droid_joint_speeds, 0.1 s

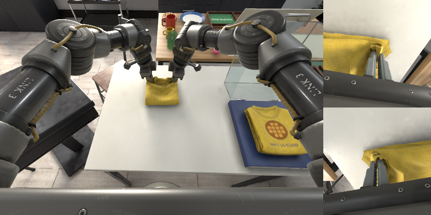R joints 91 0 -124 53 -49 15 63, 692 -67 50, 21 13 -97, -98 3 -20, 4. L joints 88 -2 -117 45 -55 13 52, 697 57 50, 20 -14 -97, 98 -3 20, 6. Torso joints 735. Base. Head 0 56. Camera 122 0 619, 56 0 -83, 0 -100 0

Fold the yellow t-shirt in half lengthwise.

[0.00, 0.00, 0.00, 0.00, 0.00, 0.00, 0.00, 1.00, 0.00, 0.02, 0.02, 0.05, 0.02, -0.05, 0.01, 0.95, 0.000, 0.000, 0.000, 0.00, 0.00, 0.00]
